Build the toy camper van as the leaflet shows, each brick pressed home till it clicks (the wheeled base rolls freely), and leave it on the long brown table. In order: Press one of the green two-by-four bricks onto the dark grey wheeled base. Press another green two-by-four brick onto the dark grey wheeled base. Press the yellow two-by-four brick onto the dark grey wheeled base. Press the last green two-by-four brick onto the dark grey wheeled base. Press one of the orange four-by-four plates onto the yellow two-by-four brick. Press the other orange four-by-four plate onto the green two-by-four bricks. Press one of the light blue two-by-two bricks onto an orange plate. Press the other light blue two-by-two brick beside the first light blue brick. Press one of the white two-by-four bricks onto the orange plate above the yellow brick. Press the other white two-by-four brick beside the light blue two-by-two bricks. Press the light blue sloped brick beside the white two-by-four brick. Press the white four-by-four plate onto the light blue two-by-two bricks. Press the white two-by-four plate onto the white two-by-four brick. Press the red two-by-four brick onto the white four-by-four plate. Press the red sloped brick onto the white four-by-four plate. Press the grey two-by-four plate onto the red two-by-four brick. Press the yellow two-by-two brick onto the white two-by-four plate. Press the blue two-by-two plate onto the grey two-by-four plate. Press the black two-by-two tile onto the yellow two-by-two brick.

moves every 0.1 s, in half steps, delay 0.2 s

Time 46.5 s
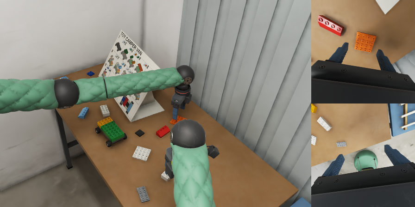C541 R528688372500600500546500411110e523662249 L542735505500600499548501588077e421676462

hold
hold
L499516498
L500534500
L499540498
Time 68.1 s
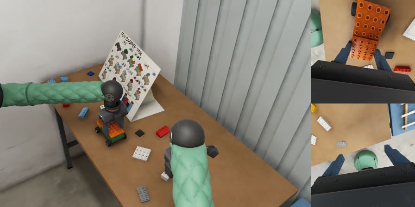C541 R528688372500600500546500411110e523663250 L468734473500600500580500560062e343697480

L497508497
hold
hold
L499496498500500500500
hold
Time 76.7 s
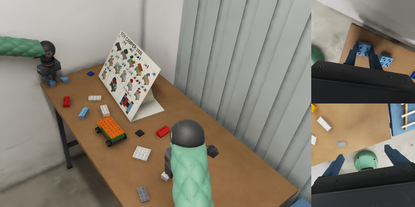C541 R528688372500600500546500411110e523663249 L373747570493599507569500572030e284645492

hold
L507470488
L519446474
L546440445500502500500
L570456413498504501500
L585472398500504500500
L591476396499504498500
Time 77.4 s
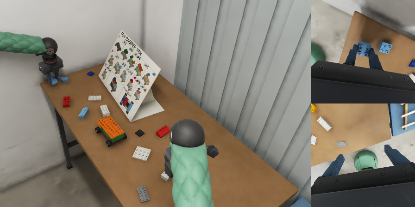C541 R528688372500600500546500411110e523663249 L380739563493599507570500571030e284639493

L594480393499504498500
L592480394500506500500
L592478394500506500500
L592478394500506500500
L592480394500506500500
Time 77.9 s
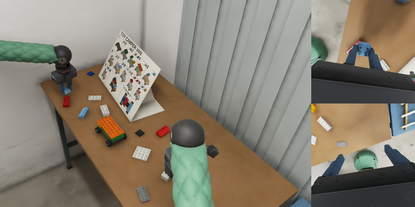C541 R528688372500600500546500411110e523663249 L406733534493599508574500568030e291655492

L592482394500506500500
L595482391e586584489
L592480394498504501500
L594480393499506498500
L594480393499506498500
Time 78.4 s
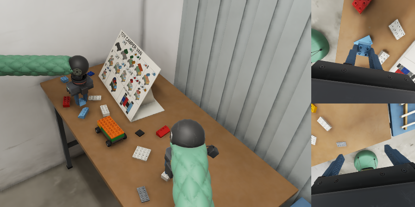C541 R528688372500600500546500411110e523663249 L428729510493599508576500565030e304670490

L595480391500506500500
L591480396e615558479
L587488400500504500500e608528491
L577496413e594516493
L551514439
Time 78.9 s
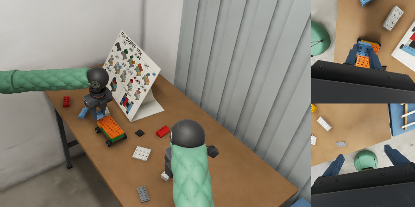C541 R528688372500600500546500411110e523663249 L453725484494599508579500561030e328687486

L525528466
L506524486499502498500
hold
hold
L499496498
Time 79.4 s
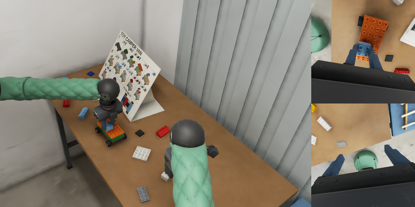C541 R528688372500600500546500411110e523662249 L462730474494600508580500560030e341691484

hold
L501500498
L501502496
L501502496
L501500498
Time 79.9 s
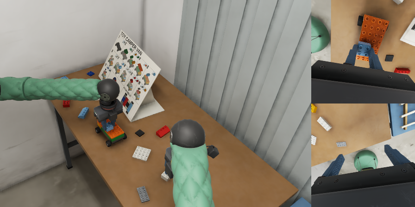C541 R528688372500600500546500411110e523662249 L463730473495600508580500560030e341691484

L499502498
L499504498
L502504499
L504502501
L502508499
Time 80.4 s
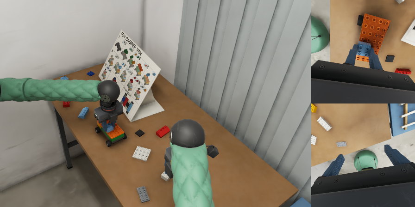C541 R528688372500600500546500411110e523662249 L463731473495600508580500560030e341692483

L498514499
L497516497
L497510497
L497504497
L497500497
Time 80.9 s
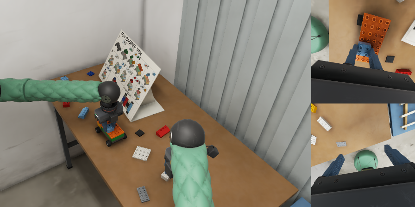C541 R528688372500600500546500411110e523662250 L463732473495600508580499560030e341692483

hold
hold
hold
hold
L499496498
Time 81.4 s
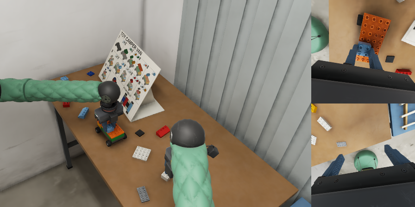C541 R528688372500600500546500411110e523663250 L463732474495600508580499560030e341692483

hold
hold
hold
L499496496500500500515
L499496496500500500511
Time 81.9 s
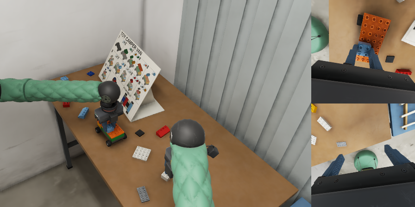C541 R528688372500600500546500411110e523663249 L463732474495600508580500560030e341692483

hold
hold
L499494498500500500504
L498474499493500496500
L496446501485500490500
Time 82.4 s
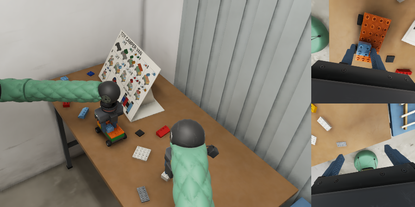C541 R528688372500600500546500411110e523662249 L463732473494600508580500560041e341692483

L484424517486500489500
L469418538
L453434566
L438454587500498500500
L426478603500496500500e431444526
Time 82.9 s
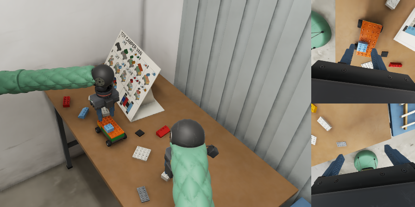C541 R528688372500600500546500411110e523662249 L458716481500600500580500560045e333685488

L421496606500496500500
L421512608500496500500
L421520608500496500500
L423524606500496500500
L421526608500496500500
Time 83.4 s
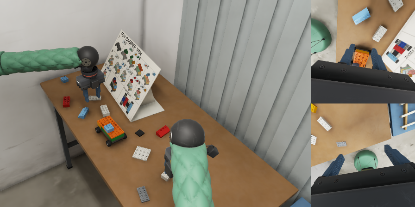C541 R528688372500600500546500411110e523663249 L440716505501600500578500562045e316673492

L423526606500496500500
L423526606502494501500
L421526606e474468503
L423526606502496499500
L421526608500496500500
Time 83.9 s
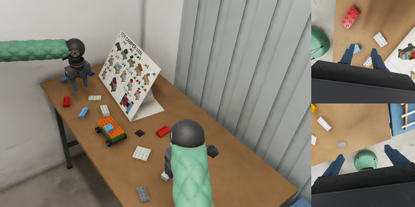C541 R528688372500600500546500411110e523663249 L418724536500600500576500565045e299658494

L423526606500496500500
L423524606502496499500
L421526606502496499500
L425526599
L435522586502498501500
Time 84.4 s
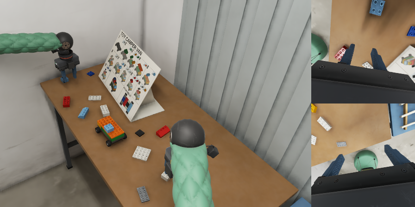C541 R528688372500600500546500411110e523662249 L398732564500600499573500568045e294653494

L450524565502498501500
L470526540
L487520514
hold
L497496497
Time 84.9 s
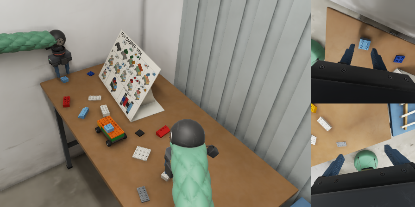C541 R528688372500600500546500411110e523662249 L388739579500600500573500569045e296656493

hold
hold
hold
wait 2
L497494497
hold
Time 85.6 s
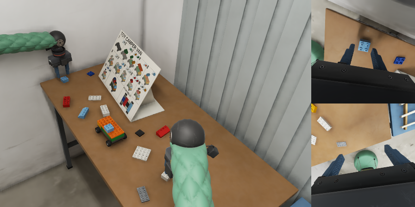C541 R528688372500600500546500411110e523662249 L387739579500600500573500569045e297657493

hold
hold
L502510499500498500500
L504524501
L506532498
L501526498
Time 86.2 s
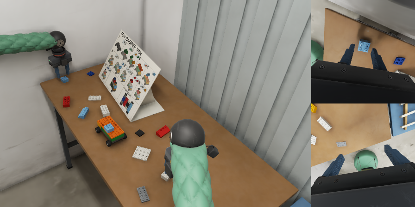C541 R528688372500600500546500411110e523662249 L388742579500600500572500569045e298659493

L497520497
L497510497
hold
hold
L497496497500500500460
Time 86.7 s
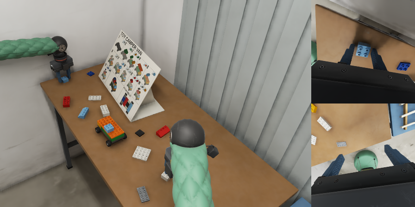C541 R528688372500600500546500411110e523662249 L388747579500600500572500569045e300662492

L497496497500500500460
L498496499500500500460
L498496499500500500461
hold
hold
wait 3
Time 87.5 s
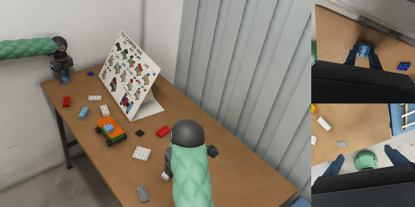C541 R528688372500600500546500411110e523662249 L388747579500600500572500569030e300662492

hold
L507470488502502499500
L517446472502508499500
L541440442500520500500e500480508
L564456413498532499500
L580470395500542500500
L583476390500546500500
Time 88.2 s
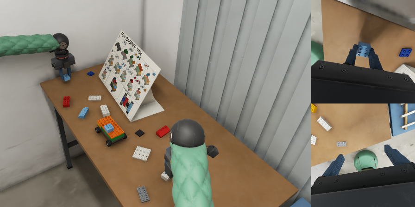C541 R528688372500600500546500411110e523663249 L396738569500600500581500559030e297656494

L585478390499552498500
L585478390498556499500
L583478390498558501500
L585478390500558500500
L583478390500560500500
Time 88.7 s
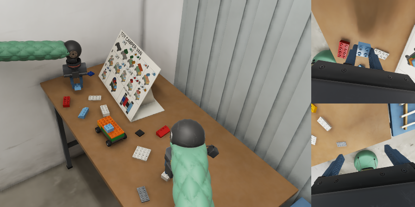C541 R528688372500600500546500411110e523663249 L416734544500600500598500522030e300659494

L584478388499562498500
L585478390499560498500
L584478388498560501500
L583478390500558500500
L584478388500556500500
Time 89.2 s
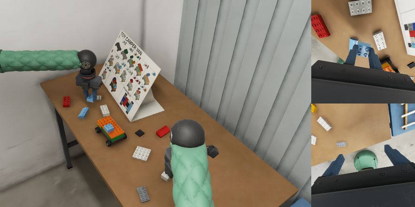C541 R528688372500600500546500411110e523663249 L438729517500600500595500469030e312668493

L583478390500552500500e593540492
L583478392500548500500
L575480401500540500500
L564484413498532499500
L546496437498522499500
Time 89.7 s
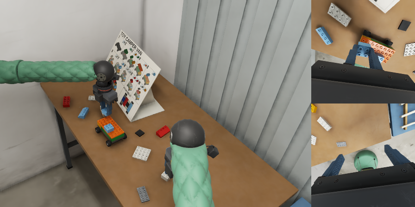C541 R528688372500600500546500411110e523663249 L460724490500600500571500429030e332678492

L527512463500512500500
L511512482
L502508493
hold
hold
